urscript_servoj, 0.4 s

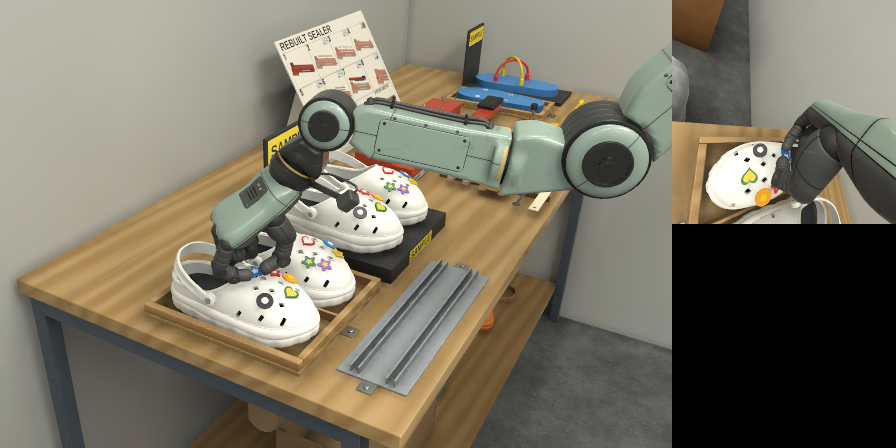R joints -26 32 66 7 -65 -39, 694 321 84, 15 -21 -97, 52 85 -10, 3, tips 22 38 129, 25 68 131, 8 52 82, -14 50 72. Torso joints 771. Base. Camera 76 963 644, 52 -71 -47, -80 -60 2
servoj([-0.4506, 0.5545, 1.1490, 0.1274, -1.1307, -0.6791])
rq_move(248)
set_thumb([0.022, 0.038, 0.129])
set_index([0.025, 0.068, 0.131])
set_middle([0.008, 0.052, 0.082])
set_ring([-0.014, 0.050, 0.072])
set_torso([0.771])
set_base([0.000, 0.000, 0.0000])

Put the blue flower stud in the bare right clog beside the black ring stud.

servoj([-0.4930, 0.5777, 1.0878, 0.0367, -1.1367, -0.6134])
rq_move(255)
set_thumb([0.023, 0.042, 0.127])
set_index([0.025, 0.066, 0.130])
set_middle([0.008, 0.052, 0.081])
